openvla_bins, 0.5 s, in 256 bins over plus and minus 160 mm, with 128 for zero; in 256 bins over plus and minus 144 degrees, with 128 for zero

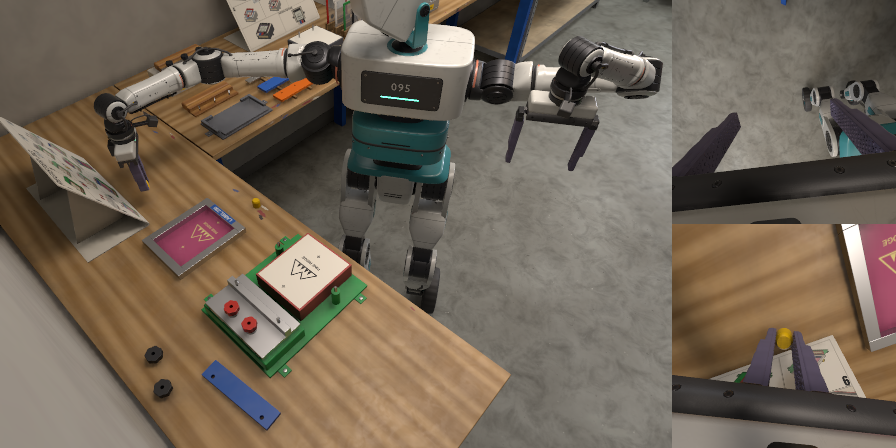R -562 -119 1382, 2 66 75, 26 72 -64, 23. L 474 -149 1098, 2 66 75, -97 -16 17, 128. Base. Camera 1026, -2 -66 -75

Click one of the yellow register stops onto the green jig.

194 136 72 128 133 134 0 128 128 128 128 128 128 255 128 128 128
